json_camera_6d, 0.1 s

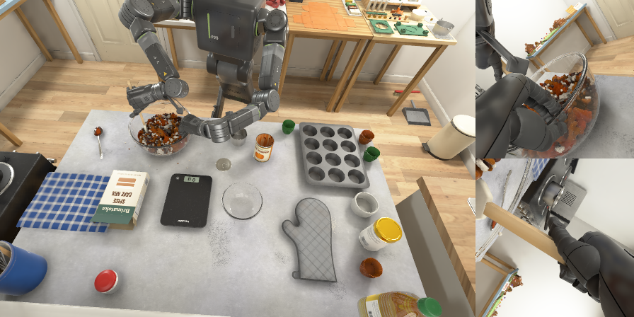R -428 -248 938, -75 -38 55, -62 68 -38, 0, tips 63 98 77, 23 43 58, 5 44 53, -13 42 47, -29 39 44. L -206 -118 1003, -38 32 87, 72 69 7, 0, tips 17 -39 124, 22 -54 125, 5 -49 125, -13 -46 122, -26 -49 109. Base. Camera 865, 4 -57 -82
{"right": {"position": [-0.428, -0.248, 0.938], "rotation": [0.226, 0.628, 0.745, -0.624, 0.680, -0.384], "gripper": 0.000, "thumb": [0.063, 0.098, 0.077], "index": [0.023, 0.043, 0.058], "middle": [0.005, 0.044, 0.053], "ring": [-0.013, 0.042, 0.047], "little": [-0.029, 0.039, 0.044]}, "left": {"position": [-0.206, -0.118, 1.003], "rotation": [0.576, -0.656, 0.488, 0.725, 0.686, 0.067], "gripper": 0.000, "thumb": [0.017, -0.039, 0.124], "index": [0.022, -0.054, 0.125], "middle": [0.005, -0.049, 0.125], "ring": [-0.013, -0.046, 0.122], "little": [-0.026, -0.049, 0.109]}, "base": [0.000, 0.000, 0.000]}

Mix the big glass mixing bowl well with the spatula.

{"right": {"position": [-0.413, -0.241, 0.947], "rotation": [0.346, 0.603, 0.719, -0.602, 0.731, -0.322], "gripper": 0.000, "thumb": [0.064, 0.095, 0.079], "index": [0.023, 0.045, 0.056], "middle": [0.006, 0.047, 0.053], "ring": [-0.012, 0.043, 0.047], "little": [-0.028, 0.040, 0.043]}, "left": {"position": [-0.207, -0.119, 1.003], "rotation": [0.579, -0.653, 0.488, 0.721, 0.690, 0.069], "gripper": 0.000, "thumb": [0.011, -0.074, 0.104], "index": [0.019, -0.034, 0.115], "middle": [0.005, -0.038, 0.118], "ring": [-0.012, -0.045, 0.120], "little": [-0.025, -0.048, 0.109]}, "base": [0.000, 0.000, 0.000]}
